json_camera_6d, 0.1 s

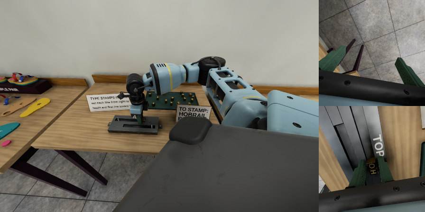R -100 69 566, -1 75 66, 7 -66 75, 27. L -416 192 5, 0 75 66, -61 52 -60, 110. Base. Head -52 41. Camera 461, 0 -75 -66
{"right": {"position": [-0.100, 0.069, 0.566], "rotation": [-0.998, -0.053, 0.045, 0.068, -0.656, 0.751], "gripper": 0.027}, "left": {"position": [-0.416, 0.192, 0.005], "rotation": [0.792, 0.401, -0.460, -0.610, 0.522, -0.596], "gripper": 0.110}, "base": [0.000, 0.000, 0.000], "head": [-0.913, 0.722]}

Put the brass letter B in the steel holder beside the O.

{"right": {"position": [-0.100, 0.067, 0.566], "rotation": [-0.998, -0.052, 0.044, 0.067, -0.657, 0.751], "gripper": 0.027}, "left": {"position": [-0.416, 0.192, 0.005], "rotation": [0.792, 0.401, -0.460, -0.610, 0.522, -0.596], "gripper": 0.110}, "base": [0.000, 0.000, 0.000], "head": [-0.911, 0.721]}
